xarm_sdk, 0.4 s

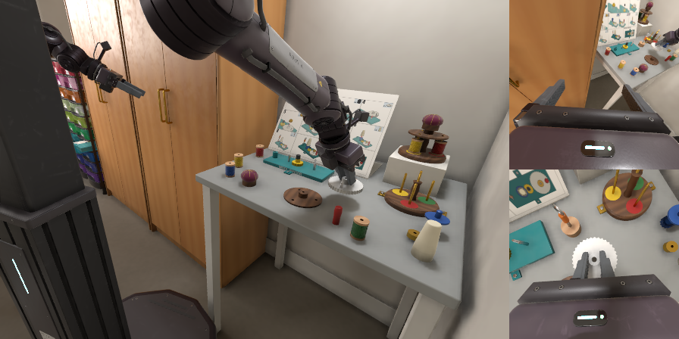R 305 -529 73, 41 -35 -84, -65 -76 0, 20. L 372 194 227, 49 -72 -49, -80 -59 8, 110. Base. Camera -342 -481 347, 87 29 -40, 33 -94 5
right.set_servo_cartesian([305.3, -529.3, 72.7, 180.0, -32.9, -40.5])
right.set_gripper_position(152)
left.set_servo_cartesian([372.3, 194.4, 226.5, 170.9, -60.0, -45.5])
left.set_gripper_position(850)
base.move(0.0, 0.0, 0.0)

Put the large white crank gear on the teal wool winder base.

right.set_servo_cartesian([328.7, -506.0, 82.0, 179.9, -33.8, -23.4])
right.set_gripper_position(0)
left.set_servo_cartesian([372.5, 194.2, 226.4, 171.0, -60.1, -45.6])
